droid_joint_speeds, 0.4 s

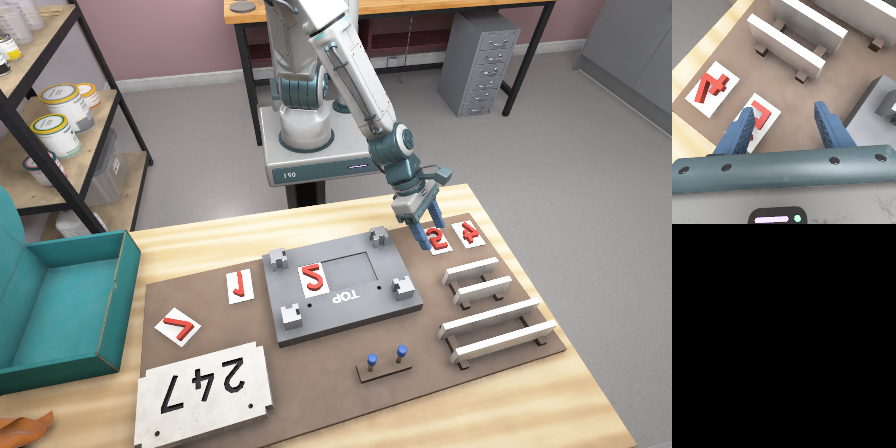R joints 19 29 45 130 50 -6 100, 503 214 93, 41 40 -82, 70 -71 0, 65. Torso joints 528. Base. Camera 953 -95 702, -64 13 -76, 20 98 0

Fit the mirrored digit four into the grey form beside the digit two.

[-0.17, 0.05, -0.17, -0.18, -0.27, 0.48, -0.31, 0.41, 0.000, 0.000, 0.000, 0.000]
